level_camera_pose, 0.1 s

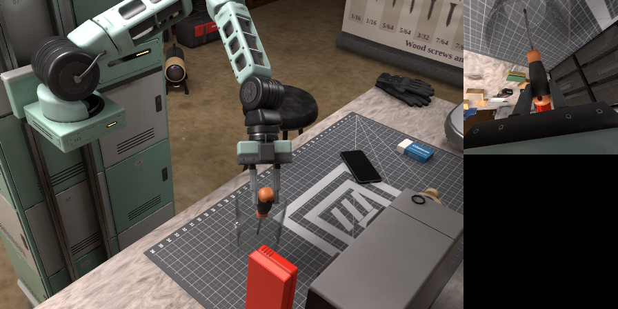R 84 624 695, 4 76 -64, 100 0 7, 33. Camera 819, 1 59 81, 100 -2 0
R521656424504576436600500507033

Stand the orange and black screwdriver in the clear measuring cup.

R521660425504575434600500507023
